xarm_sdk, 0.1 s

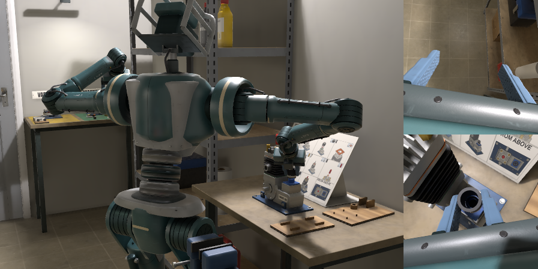R 444 -250 146, 63 14 -77, 22 -98 1, 32. L 339 530 422, 46 49 -74, 72 -69 0, 95. Base. Camera -1178 -864 612, 83 52 -18, 53 -85 -1
right.set_servo_cartesian([443.6, -250.2, 145.8, 179.4, -40.1, 13.1])
right.set_gripper_position(251)
left.set_servo_cartesian([339.2, 529.6, 422.1, -179.7, -42.0, 46.3])
left.set_gripper_position(734)
base.move(0.0, 0.0, 0.0)

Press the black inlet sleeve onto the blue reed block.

right.set_servo_cartesian([443.5, -250.3, 140.3, 179.0, -40.2, 13.3])
right.set_gripper_position(145)
left.set_servo_cartesian([339.3, 529.6, 422.1, -179.7, -42.0, 46.3])
base.move(-0.2, -0.1, 0.0)
